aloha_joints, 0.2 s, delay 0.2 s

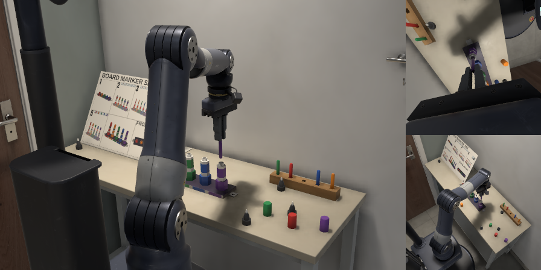R joints -17 26 75 0 79 -69, 498 132 188, -1 0 -100, -100 7 1, 9. Torso joints 454. Base. Camera -554 -592 693, 75 56 -37, 59 -81 -3
[-0.288, 0.462, 1.310, 0.005, 1.378, -1.210, 0.08, 0.454, 0.000, 0.000, 0.000]

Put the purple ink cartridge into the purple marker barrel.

[-0.287, 0.469, 1.318, 0.005, 1.362, -1.211, 0.00, 0.454, 0.000, 0.000, 0.000]
